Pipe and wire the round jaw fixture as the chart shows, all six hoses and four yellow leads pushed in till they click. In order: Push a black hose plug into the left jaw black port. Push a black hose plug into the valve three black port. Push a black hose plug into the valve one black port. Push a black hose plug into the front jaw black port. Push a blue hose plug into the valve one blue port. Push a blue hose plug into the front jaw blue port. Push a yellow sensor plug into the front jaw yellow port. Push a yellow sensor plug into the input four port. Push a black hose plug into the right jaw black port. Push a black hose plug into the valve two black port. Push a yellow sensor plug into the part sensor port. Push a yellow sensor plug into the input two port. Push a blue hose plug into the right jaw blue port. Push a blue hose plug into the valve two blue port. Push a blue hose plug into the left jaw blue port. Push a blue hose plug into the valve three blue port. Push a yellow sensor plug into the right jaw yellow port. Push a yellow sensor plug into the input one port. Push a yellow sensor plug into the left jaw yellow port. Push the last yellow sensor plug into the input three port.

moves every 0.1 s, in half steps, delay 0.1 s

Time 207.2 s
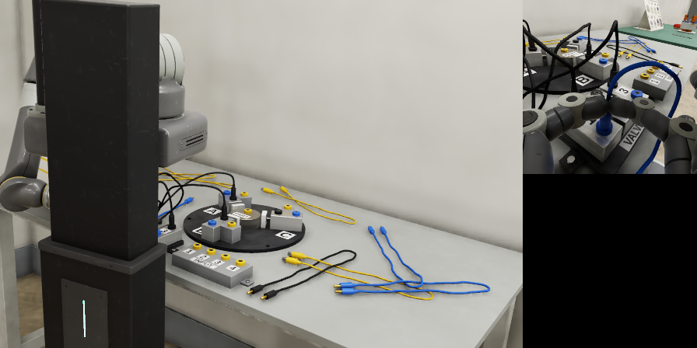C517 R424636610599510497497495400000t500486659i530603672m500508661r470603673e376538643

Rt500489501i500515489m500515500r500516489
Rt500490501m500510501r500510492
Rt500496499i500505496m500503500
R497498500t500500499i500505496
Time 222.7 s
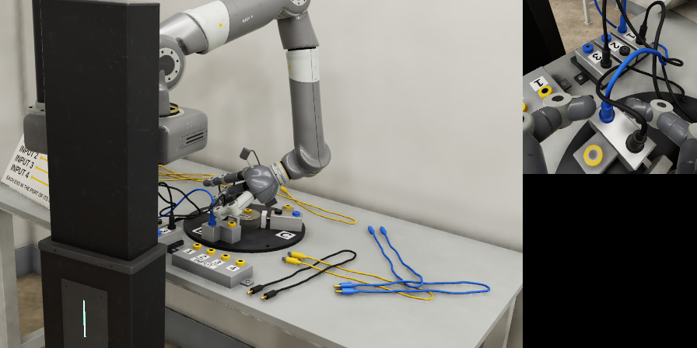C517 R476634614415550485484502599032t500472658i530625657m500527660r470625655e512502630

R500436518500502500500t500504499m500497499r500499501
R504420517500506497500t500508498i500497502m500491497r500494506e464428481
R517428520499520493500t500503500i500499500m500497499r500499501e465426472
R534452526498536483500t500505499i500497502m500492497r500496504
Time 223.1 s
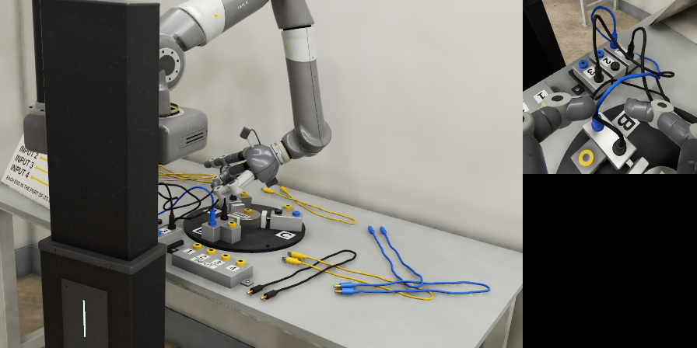C517 R477619618416552488488503599023t500476657i530623659m500522659r470622659e504487626

R546476531497546479500t500499500i500502499m500499500r500502498
R550496533493550477500t500498501i500502498m500503502r500505495
R550508533490550477500
R550514536490550477500i500501499r500507493
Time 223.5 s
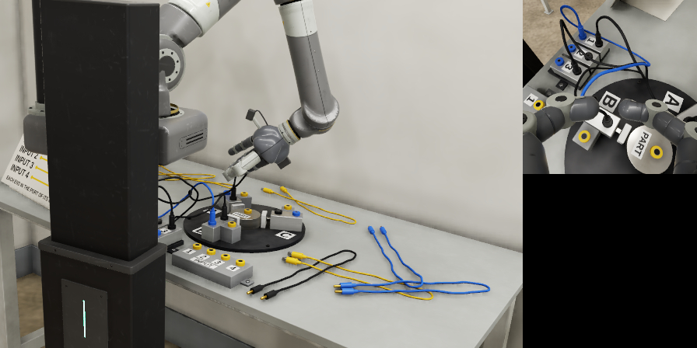C517 R487615625426566513523506597022t500476657i530624658m500521659r470620661e500478620

R549518534489550478500r500508492
R547518533486550478500r500509491
R543518534484550479500e465484517
R543516537483550480500r500513487
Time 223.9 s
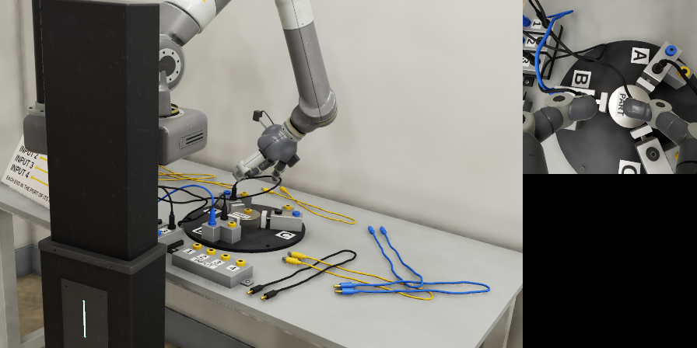C517 R497620633445578530558510581026t500475658i530625657m500524660r470616664e495475622

R543514537483554483500r500516483
R542510535483556483500r500519481
R527510534483554486500r500508493
R517508538482554489500r500502498
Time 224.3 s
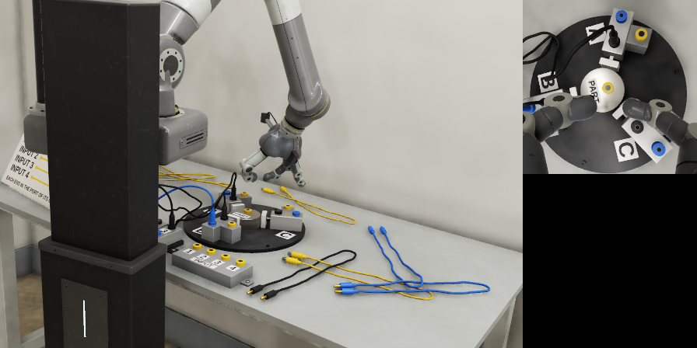C517 R506623642467588535585512551026t500474658i530625657m500524660r470627655e486473627

R514508541482554492500r500498502
R513508539482552495500r500496503
R507504539483552496500r500497503
R503502540485552498500
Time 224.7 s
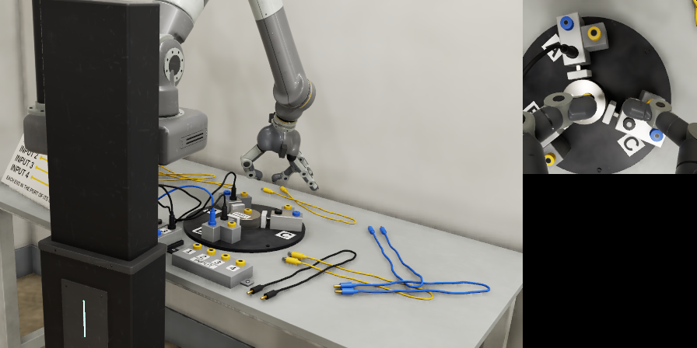C517 R510625650485593532599512511026t500474658i530625657m500524660r470625656e474472634

R500502540486552499500
R497502542487552501500e434510534
R496500544486552502500
R494498542487554503500
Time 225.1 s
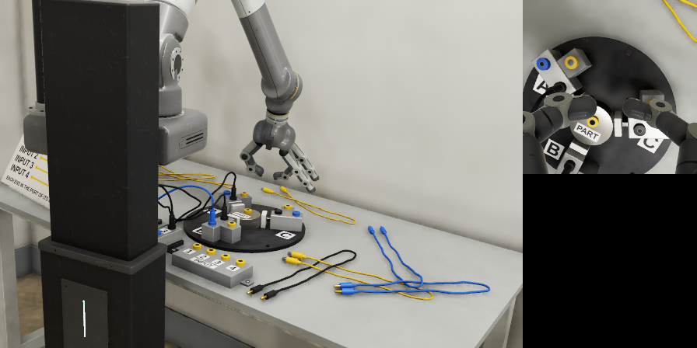C517 R511625659496597525594512469026t500474658i530625657m500524660r470625657e461474641

R494500542487554503500
R497502542488552505500
R497502545487552506500
R498502547487554506500
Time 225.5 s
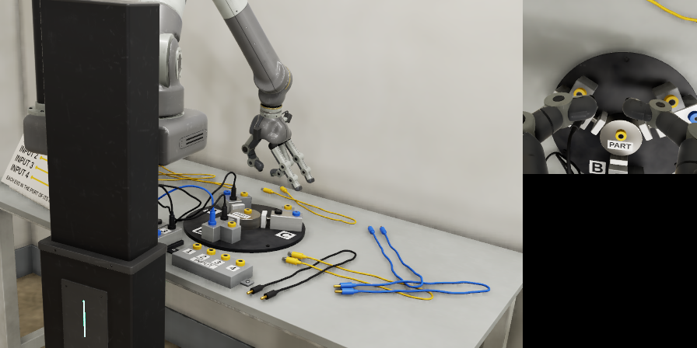C517 R510625668500599516573511433026t500474658i530625657m500524660r470625657e448480648

R498502547488554508500
R501504547489552509500
R504506547491552511500
R504508550489552512500
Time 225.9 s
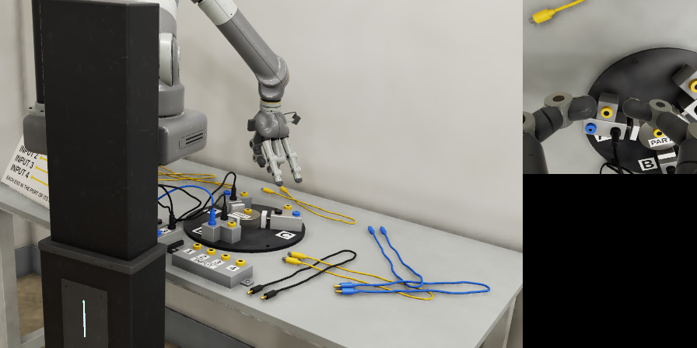C517 R510626678499600507539507408026t500474658i530625657m500524660r470625657e440492656

R507508550488552513500e498562534
R508510552491552514500e511560530
R510512555492552515500e527556524
R513512555492552518500e540554521
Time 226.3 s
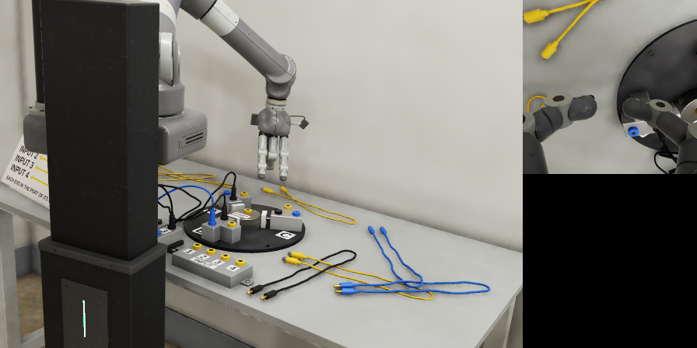C517 R511628690490599501499501400026t500474658i530625657m500524660r470625657e442505663

R513514555495550518500e548552519
R513520555496550520500e550552515
R513528555499550520500
R515536553500550518500
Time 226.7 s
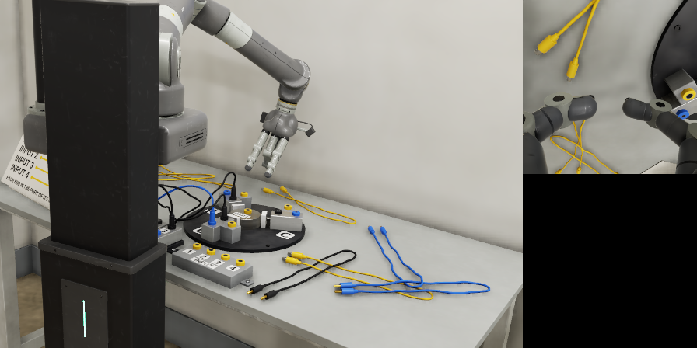C517 R514632702476597502461492408026t500474658i530625657m500524660r470625657e453517666

R513544545500542516500
R508552530502528511500
R503542516505516506500
R502518506
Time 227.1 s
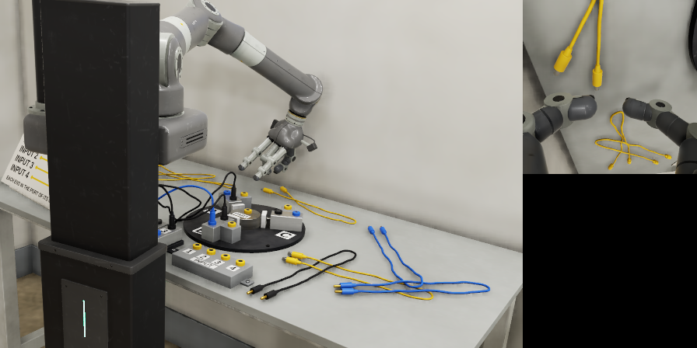C517 R515642711467594508439486422026t500474658i530625657m500524660r470625657e461528667

hold
hold
R498502501
R488518508
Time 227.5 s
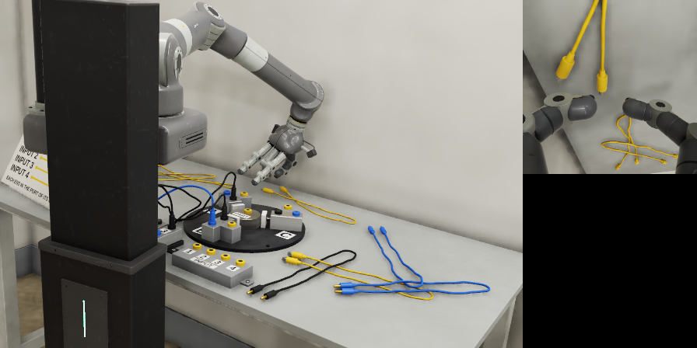C517 R516643711467594511438487423026t500474658i530625657m500524660r470625657e461528667

R479536513
R482544510
R490542504
R492530491500494500500
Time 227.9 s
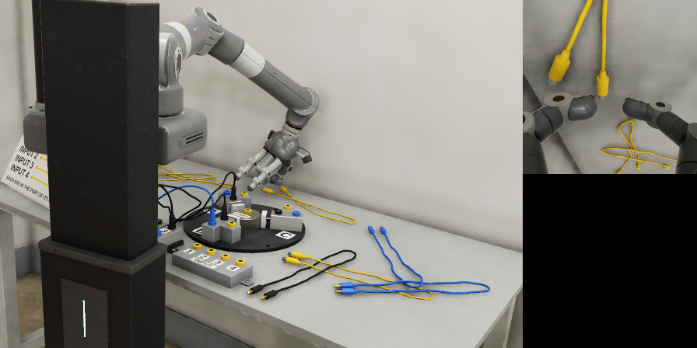C517 R512651713467594510438487423026t500474658i530625657m500524660r470625657e460534668

R491520481500486500500
R490512477500484500500
R490508477500486500500
R494504484500490500500
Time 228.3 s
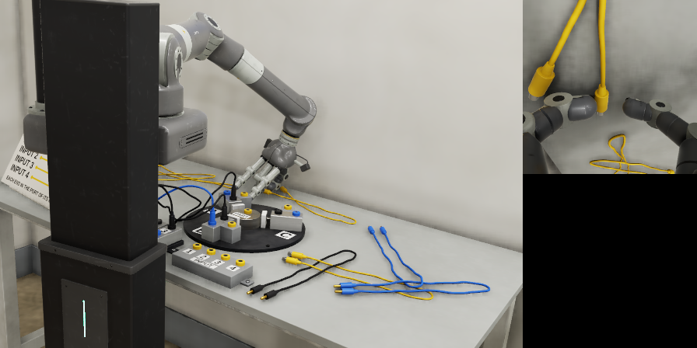C517 R510655709466594507445487417026t500474658i530625657m500524660r470625657e460534668

hold
hold
hold
R507502502
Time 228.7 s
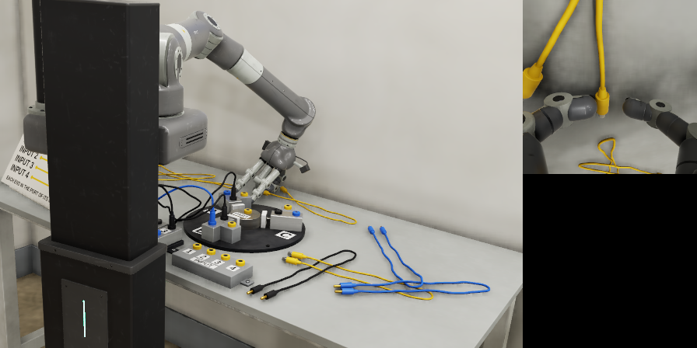C517 R510655708466594506448487416026t500474658i530625657m500524660r470625657e460534668

R515504502
R517506501
R511504498
R506506498
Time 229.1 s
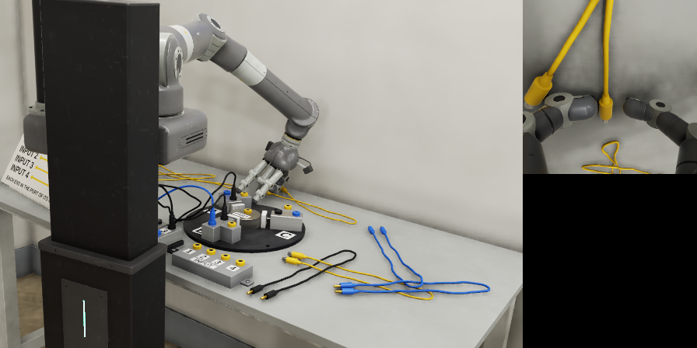C517 R513656708466594506448487416025t500475657i530625657m500524660r470625657e463535668

R503508497t500499501
hold
Rt500498502
Rt500503502m500495500
hold
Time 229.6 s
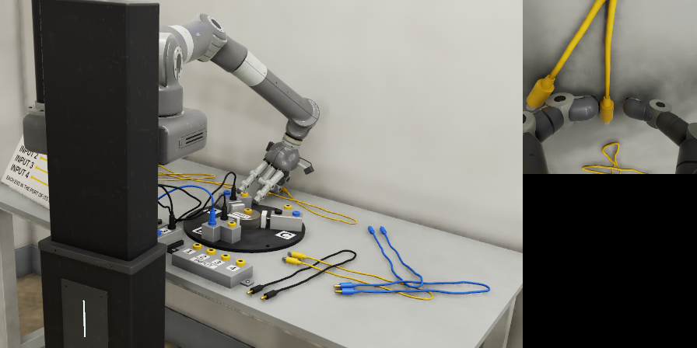C517 R513656708466594507448487415023t500476657i530625657m500523660r470625657e463536668

Rt500503501m500495500
Rt500503501m500495500
Rm500495500
Rt500502501m500495500
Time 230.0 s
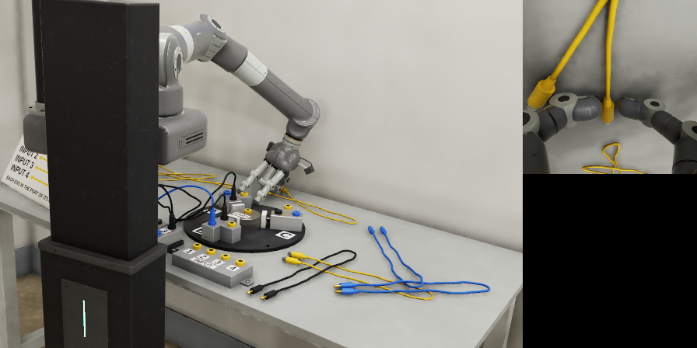C517 R513656708467594507448487416013t500480657i530625657m500516660r470625657e463536668

Rt500502501m500495500
Rt500503501m500495500
Rt500498501m500499500
Rt500501499i500497502m500496497r500498501
Rt500502499i500495504m500494496r500497502
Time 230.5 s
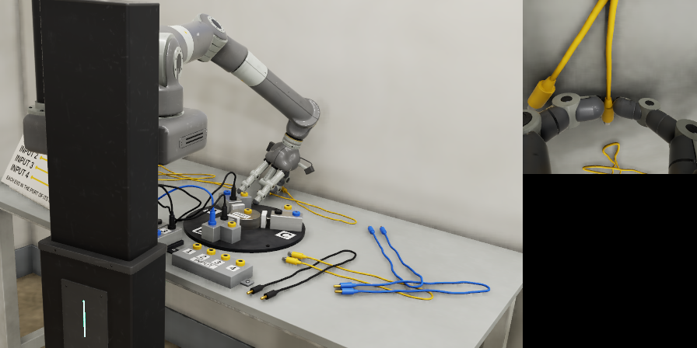C517 R513656708466594506448487416008t500481657i530624657m500513660r470624658e463536668

Ri500495504m500494497r500496503
Rt500503500i500497503r500495504
Ri500497503
Rt500504499i500496504m500493497r500496504
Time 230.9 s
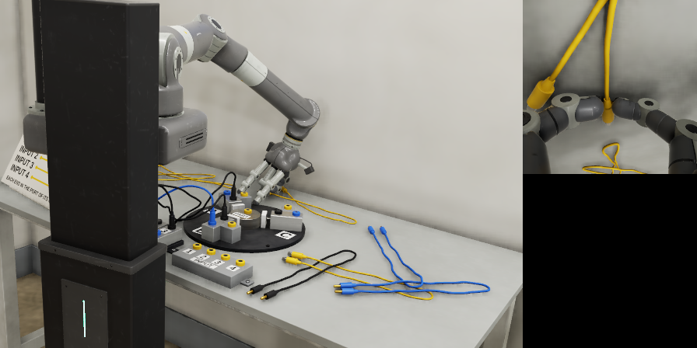C517 R513656708466594506448487416008t500481657i530621660m500512660r470619662e463536668

R497488497500496500500i500493505r500496503e490494501
R499456496502490499500t500505498i500494505m500492496r500496503
R500434494503476495500t500506497i500496503m500491495
R499436487506458492500t500507497i500495503m500490495r500496503
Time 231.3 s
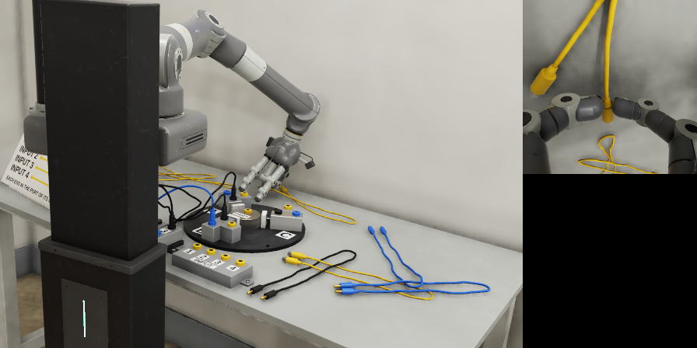C517 R513648707468595504456489411007t500482657i530616664m500512660r470614665e460530668

R501454483506448492500i500496503m500489495r500496503
R501470483508446491500t500508496i500496503m500488494r500496503
R501484483509444492500t500508496m500487493
R501490483510444494500t500509495i500498501m500486492r500498501
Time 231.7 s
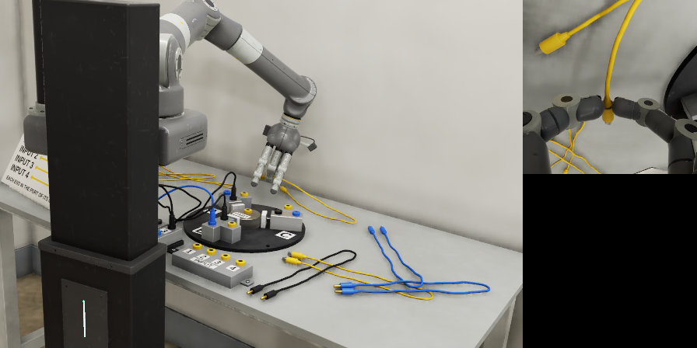C517 R513641703474597499495498400007t500482658i530611668m500512661r470610668e458520666

R503496482510444496500m500485492
R503498479510444496500t500510495i500499501m500485491r500498501e499480496
R503498479512446495500i500498501m500484491
R503498473513446494500
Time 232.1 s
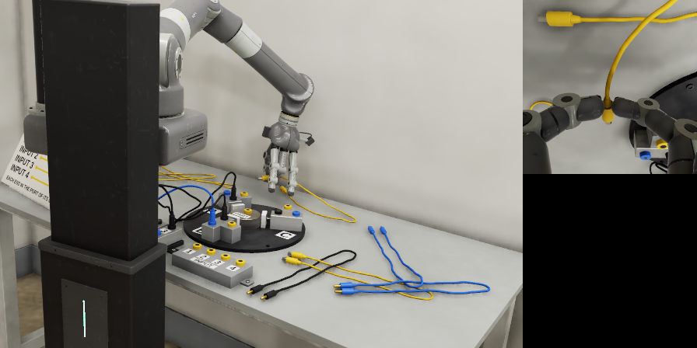C517 R514640699478598497538506408007t500482658i530610669m500512661r470608669e458514665

R507496465513446494500t500511494m500483490r500498501
R507494457514448495500t500512493i500498501m500482489r500497501
R509490447516448494500
R511488437519448491500i500497502m500480488r500498501
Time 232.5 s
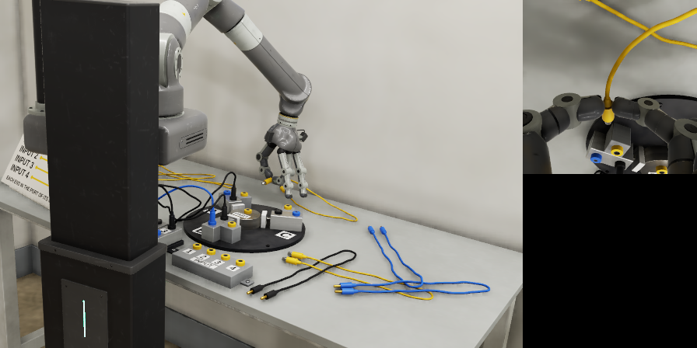C517 R516639689484599501572513432007t500482658i530607670m500512661r470605670e460504661

R515484426522450492500t500513492m500480487r500498501
R519480415523454493500
R519478409525458492500t500514492i500497501m500478486r500498502
R519476406525466492500e570430423
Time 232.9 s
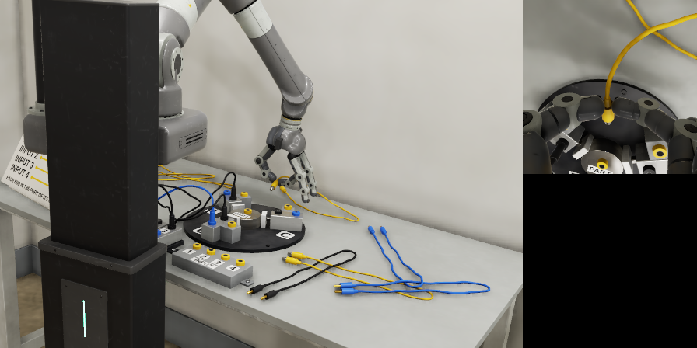C517 R520635672488598514592516465007t500482658i530604672m500512661r470604671e472487648

R518476408526470493500t500515491i500497501m500477485r500497502e574442417
R515476410527474495500e577452412
R512478413529476496500t500515490i500498501m500476483r500497501
R509478413529478496500
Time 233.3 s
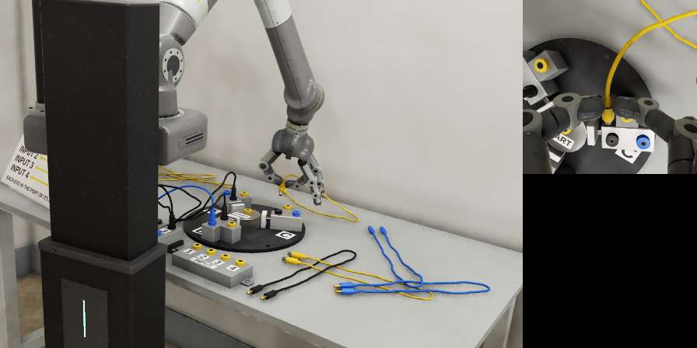C517 R523630652488594532598516488006t500482658i530601673m500512661r470601673e488475628

R500478415530480498500t500516489i500497502m500474482r500498501
R491480417534480499500
R486482420537482500500t500517489i500497502m500473481r500497502e565506425
R474482427538484501500
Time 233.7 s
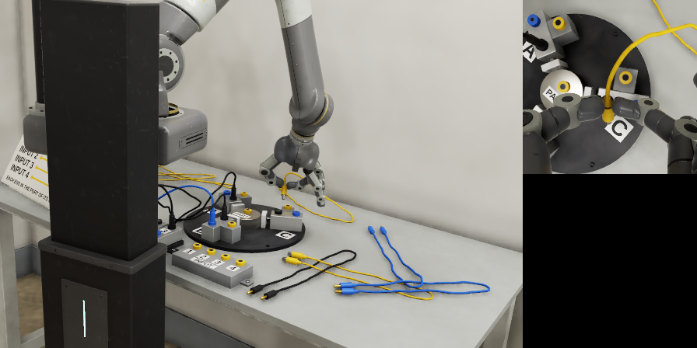C517 R521625634485584552599514506006t500482658i530598675m500512661r470599674e502473609

R460486436541486501500t500518488i500497501m500472480r500497501
R449488441542490503500
R437492449545494503500
R426494458545496503500
